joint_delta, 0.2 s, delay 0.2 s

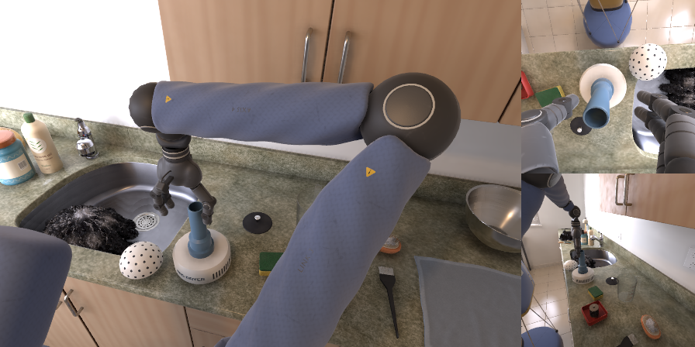R joints 143 25 -106 122 -70 45 105, 529 -25 1138, -1 0 -100, 13 99 0, 97, tips 0 -62 177, 15 58 179, -15 58 178. Torso joints 528. Camera -21 -344 1748, 77 17 -62, 24 -97 2

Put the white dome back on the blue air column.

R451431543530551451630539t500482500i500521499m500521500
